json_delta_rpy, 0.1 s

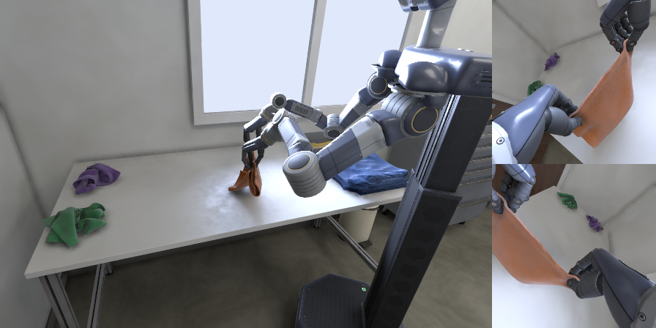R 585 -162 992, 1 0 -100, 86 52 1, 0, tips 17 42 123, 22 54 126, 3 48 125, -13 47 121, -28 49 109. L 526 33 996, 2 -1 -100, -99 11 -2, 0, tips 16 -36 125, 21 -51 126, 2 -51 127, -12 -47 121, -28 -49 109. Base. Camera 285 961 1491, 25 -85 -46, -95 -30 4

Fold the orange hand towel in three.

{"right": {"position": {"x": 2.5, "y": -3.6, "z": 11.0}, "rotation": {"roll": 0.2, "pitch": -0.4, "yaw": -1.1}}, "left": {"position": {"x": 10.1, "y": -1.6, "z": 10.2}, "rotation": {"roll": 0.0, "pitch": -0.5, "yaw": -1.7}}}
